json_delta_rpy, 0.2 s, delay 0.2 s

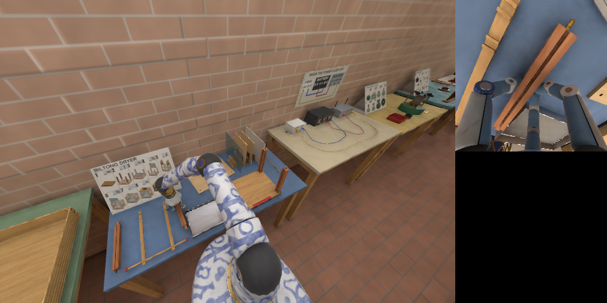R 565 157 743, 0 -11 -99, 8 -99 11, 16, tips 0 -25 146, 7 10 140, -6 10 140. Base. Camera 14 112 1617, 66 -35 -67, -47 -88 0

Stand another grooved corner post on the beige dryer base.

{"arm": {"position": {"x": 0.1, "y": 0.2, "z": 4.4}, "rotation": {"roll": 0.9, "pitch": 0.1, "yaw": 0.0}, "grip": 0.01, "thumb": {"thumb_x": 0.0, "thumb_y": -1.2, "thumb_z": 1.0}, "index": {"index_x": 3.6, "index_y": 0.0, "index_z": 1.2}, "middle": {"middle_x": -3.2, "middle_y": -0.4, "middle_z": 2.2}}}
